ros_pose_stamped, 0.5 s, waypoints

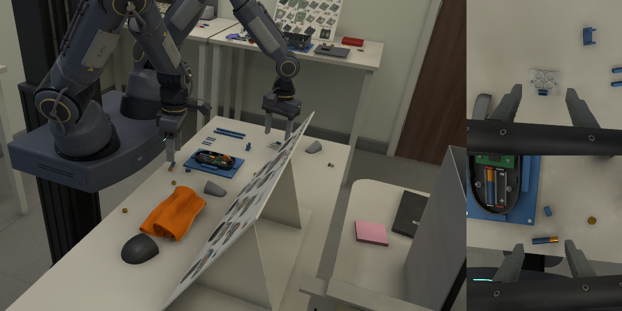R 256 -31 853, 0 0 -100, 22 -98 0, 56. L 481 238 847, 0 0 -100, -97 23 0, 60. Base. Camera 725 -910 1413, -28 83 -49, 93 36 7
right_pose: {position: {x: 0.2556, y: -0.0308, z: 0.8531}, orientation: {x: -0.994, y: -0.109, z: 0.000, w: 0.001}}
right_gripper: {position: 0.0555}
left_pose: {position: {x: 0.4808, y: 0.2383, z: 0.8474}, orientation: {x: 0.620, y: -0.785, z: 0.001, w: 0.002}}
left_gripper: {position: 0.0602}
base: {forward: 0.0000, left: 0.0000, turn_left: 0.000}

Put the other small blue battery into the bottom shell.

right_pose: {position: {x: 0.2570, y: -0.0315, z: 0.8193}, orientation: {x: -0.994, y: -0.114, z: 0.001, w: 0.001}}
left_pose: {position: {x: 0.4814, y: 0.2387, z: 0.8456}, orientation: {x: 0.617, y: -0.787, z: 0.001, w: 0.001}}
